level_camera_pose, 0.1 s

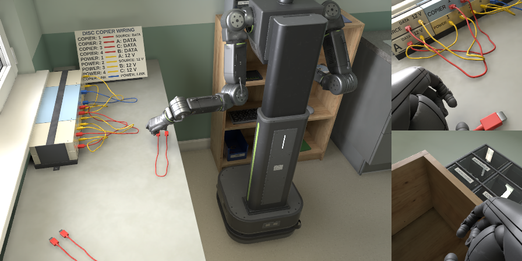R 422 846 1758, -43 49 76, -46 -84 28, 13, tips 14 21 90, 14 57 91, 6 37 62, -9 34 55, -18 32 51. L -162 933 1194, -4 94 34, 99 0 10, 12, tips 14 -22 91, 14 -57 92, 5 -37 62, -8 -34 56, -18 -33 50. Base. Camera 1783, 0 62 79, 100 -1 0
R605712689457549576454416528013t500500500i500500500m500500500r500500500l500500500 L460733549496594534599500510012t500500500i500500500m500500500r500500500l500500500 B500500500

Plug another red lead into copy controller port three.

R605712690457549576453416528013 L459741552497594534600500509012
